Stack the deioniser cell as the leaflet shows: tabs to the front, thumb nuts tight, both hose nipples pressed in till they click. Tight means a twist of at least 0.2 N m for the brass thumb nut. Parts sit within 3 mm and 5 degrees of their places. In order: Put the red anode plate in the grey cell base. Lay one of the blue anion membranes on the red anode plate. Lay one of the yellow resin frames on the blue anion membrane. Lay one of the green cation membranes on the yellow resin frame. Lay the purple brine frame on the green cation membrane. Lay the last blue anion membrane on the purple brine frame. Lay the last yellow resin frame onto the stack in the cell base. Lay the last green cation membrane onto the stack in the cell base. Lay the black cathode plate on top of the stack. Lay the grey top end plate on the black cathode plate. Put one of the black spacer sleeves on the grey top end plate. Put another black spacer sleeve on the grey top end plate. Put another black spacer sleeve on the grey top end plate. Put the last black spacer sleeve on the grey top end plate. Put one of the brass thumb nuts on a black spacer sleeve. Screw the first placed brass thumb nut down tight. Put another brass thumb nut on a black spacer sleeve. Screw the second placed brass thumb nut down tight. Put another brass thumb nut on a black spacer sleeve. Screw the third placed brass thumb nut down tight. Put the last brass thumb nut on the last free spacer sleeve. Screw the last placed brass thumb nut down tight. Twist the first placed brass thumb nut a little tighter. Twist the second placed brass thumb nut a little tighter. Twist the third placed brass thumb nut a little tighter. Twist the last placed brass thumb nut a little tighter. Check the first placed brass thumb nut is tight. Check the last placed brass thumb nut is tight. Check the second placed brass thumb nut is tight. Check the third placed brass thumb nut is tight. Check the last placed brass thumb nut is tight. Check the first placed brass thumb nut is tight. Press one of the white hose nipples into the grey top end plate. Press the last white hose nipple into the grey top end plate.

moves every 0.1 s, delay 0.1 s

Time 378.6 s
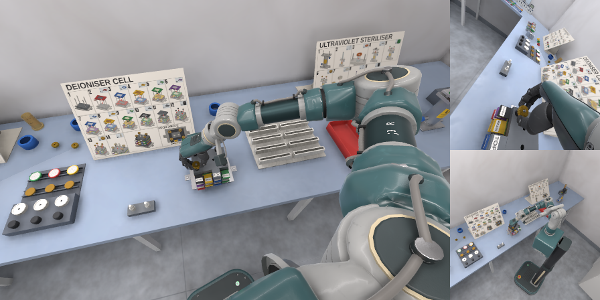C555 R477645336500600500400500500017t514529624i524560625m506562625r490542556l478542551e576566327 E473555

R499500499500496500500t500499500i500502500m500502500
R500500499500485499500t500499500i500502500m500502500
R500500499501474499500t500498500i500503500m500503500e492506503
R499500499500466500500t500496500i500506500m500505500r500498502l500499501e489517502
R500501498500459500500t501496500i499506500r500498506l501498505
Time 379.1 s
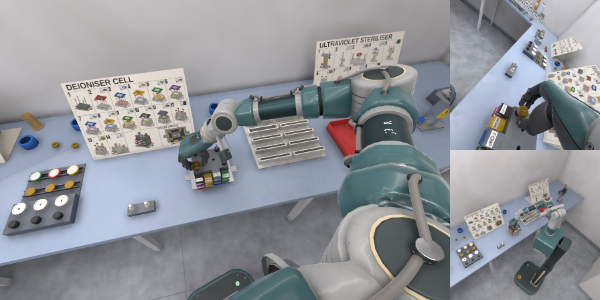C555 R477645336501600500403501476024t514526625i525564625m506565625r490542556l478542551e573568328 E473555

R500500498500451500500t501499500r500500505l500498503
R499499498500446499500r500500504l501498505
R499499498500445499500r500500502l500500503
R500499498500446499500r500500502l500500503e453503512
R501499498500446499500r500500502l500500502
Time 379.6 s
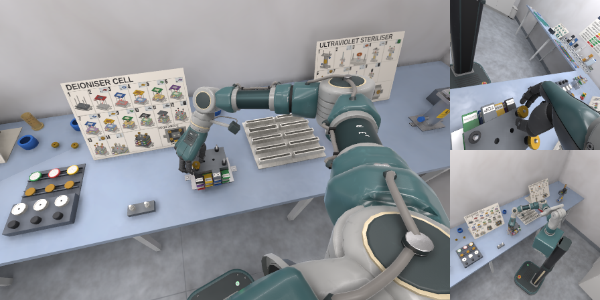C555 R477645336500600500455500411030t515524625i524569625m506569625r490541562l478540557e555574333 E473555

R501500499501446499500r500500502e452497509
R500500499501445499500r500500502l501500501e453492507
R500500500501445498500r500500502l501500501
R500499500501445498500e462490502
R501500500501446499500r500499501
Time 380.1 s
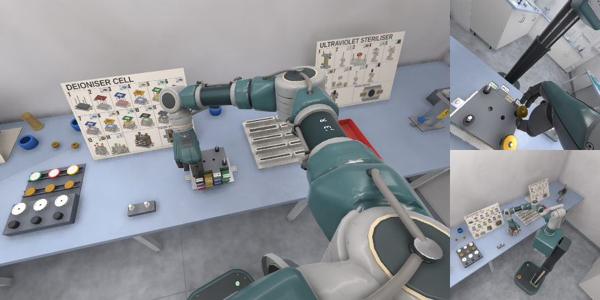C555 R478645336499600499545499411030t515524625i524569625m506569625r490541565l479540559e535571336 E473555

R500499500501447499500e473488501
R500500500501453499500
R500499500502462499500
R500499500501474499500
R499499500501483500500e493490501
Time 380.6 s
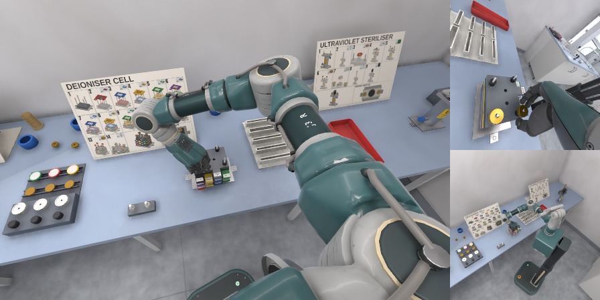C555 R478645336500600500595500468030t515524625i524569625m506569625r490540566l479539559e527567336 E473555

R500500499501492500500
hold
R500499498500500500500
hold
R499500499
hold
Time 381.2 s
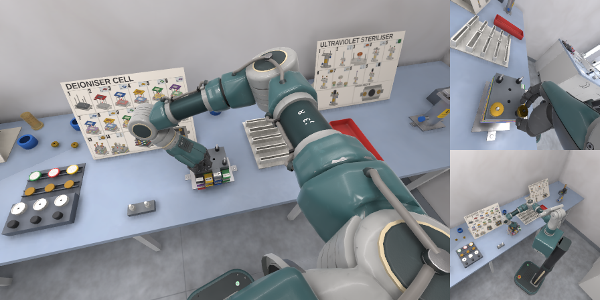C555 R478645336500600500598500479030t515524625i524569625m506569625r490540566l479539559e526564336 E473555

hold
R500499498500501500500t500506500i500495500m500495500
hold
R500500499500502500500i500495500m500495500
R500500499t500500499i500495500m500495500
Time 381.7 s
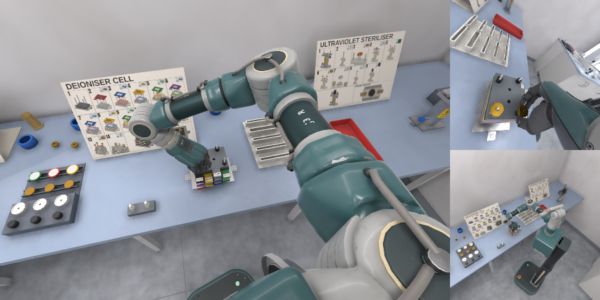C555 R478645336500600500597500477021t515529625i524565626m506564625r490540566l479539559e526564336 E473555

R500500499500502500500i500494500m500495500
R500499498500505500500t500501500i500499500m500499500
R499500498500524500500t501511498i499497498m500498498r500500499l500500499
R499500498501545500500t502520495i498493497m500494497r500500497l500500497e512510499
R500500499500558500500t503524492i498489496m500490495
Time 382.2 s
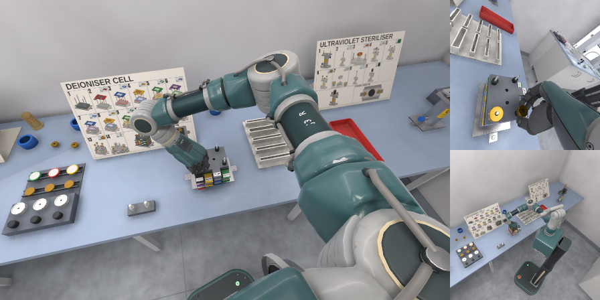C555 R478645336500600500586500448017t514530624i524563625m506562625r490540565l479539558e528567336 E473555

R501500498500560500500r500500497e526509500
R501500498500560501500i498488496r500500497l501501498
R501500498500560501500l501501498e542506498
R501500498500560501500r500500497l501501498
R501500498500560501500t505522492r500500497l500500498e551502493
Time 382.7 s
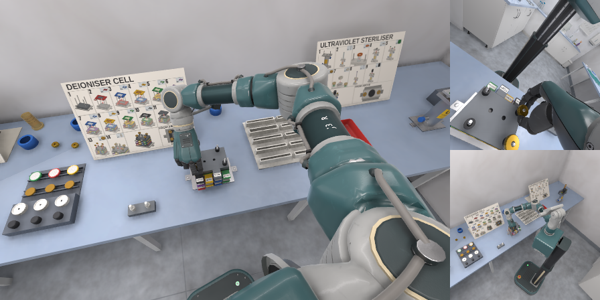C555 R478645336500600500500500400016t513531624i523562625m506561624r490540560l479540555e545571335 E473555

R500500498500560501500
R500500498500560501500r500501498l500500498e552495488
R500500498500559501500
R500500498500557501500
R500500498500549501500r500501499l500501499e531485490
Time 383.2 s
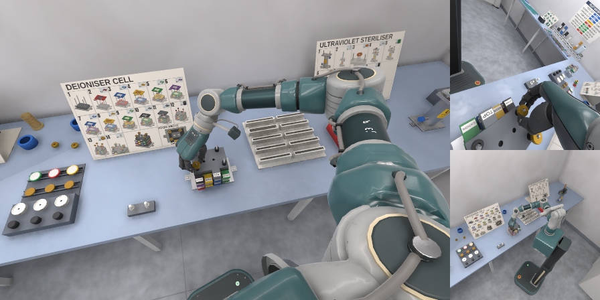C555 R477645336501600500415501447016t514531624i523563625m506561624r490541558l479541552e568569330 E473555

R500499498501540501500
R500500497501534501500
R499499497500529501500t505521493m499491497r499501499
R499499497500517501500t505520493m499492497
Rt505522492m499491496r499501499
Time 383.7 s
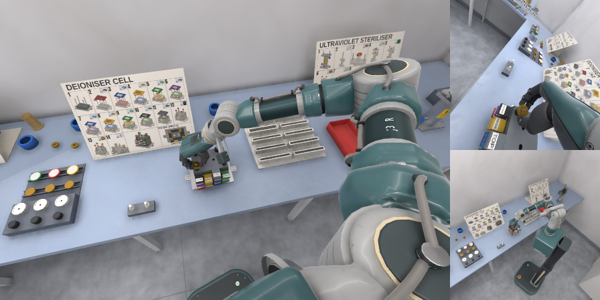C555 R477646337500600500400500500016t515531624i523563625m506561625r490542556l478541551e575563328 E473555

Rt505521493m500492497r500501499
Rt504521493
Rt504520493
Rt502509498i499495499m500497499
R499499497500499500500t500499500i500501500m499500500
Rm499501500
R499500498500498500500t500499500i500502500m500502500
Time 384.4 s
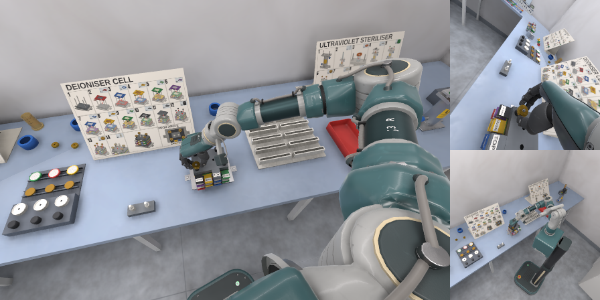C555 R477645336500600500400500500020t514528624i523564625m505561625r490543556l478542551e575563328 E473555

R500500498500489499500t500499500i500502500m500503500
R500500498500478499500t501497500i500504500m500504500
R499500499501470499500t501496500i500504500m500506500r500498504l500500503e492513502
R499500498500464500500t501497500m501505500r500499504l500499503
R500500498500456500500r500498507l501497504
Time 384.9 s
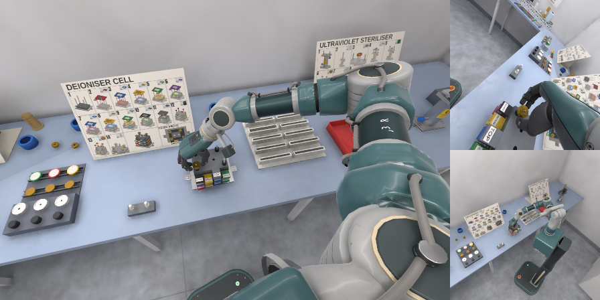C555 R477646336501600500407501463029t515525624i523568625m505568625r490541559l478541553e571567329 E473555

R500499499500449500500l501498505e467510511
R499499498500446500500r500500504l500500503
R499499498500446499500r500500502l500500503
R500500498500446499500r500500502e452502511
R500500499500445499500
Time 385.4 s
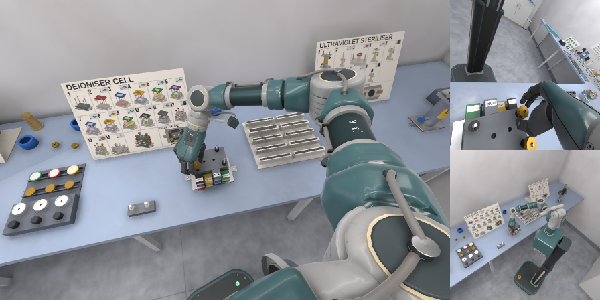C555 R477646336499600500471499404030t515524624i523569625m506569625r490540565l478539558e553571334 E473555

R500500500501445499500r500500502l500500501
R500500499501446498500r500500501e455496504
R501499500501446498500
R501499500501446499500
R501500500502445499500e471491500
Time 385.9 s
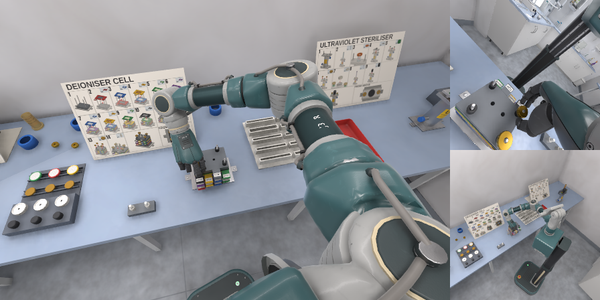C555 R478645336499600499560499420030t515524624i523569625m506569625r490540566l478539559e533569336 E473555

R500500500502449499500
R499499500502457499500
R500499500501468499500
R500499500501479499500
R500500499500488500500
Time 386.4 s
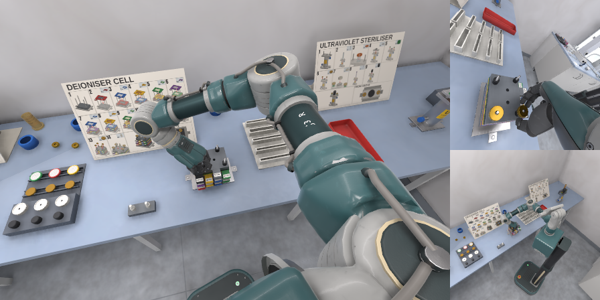C555 R478646336500600500597500474030t515524624i523569625m506569625r490540566l478539559e526566336 E473555

R500500499500495500500
hold
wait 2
Rt500505500i500495500m500495500
R500499498501501500500
R500499498501502500500t500505500i500495500m500495500
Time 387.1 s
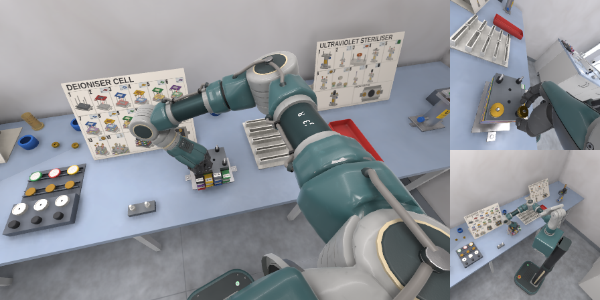C555 R478646336500600500598500478026t515526624i523567626m506567625r490540566l478539559e526566336 E473555

R500500499500502500500t500499500i500495500m500495500
R500500499500502500500t500499500i500495500m500495500
R500500498500506500500i500495500m500495500e500500500
R500500498500524500500t500506499i500498499m500499499
R499500498500545500500t501515496i499495498m500496497r500500498l501500498e510507500
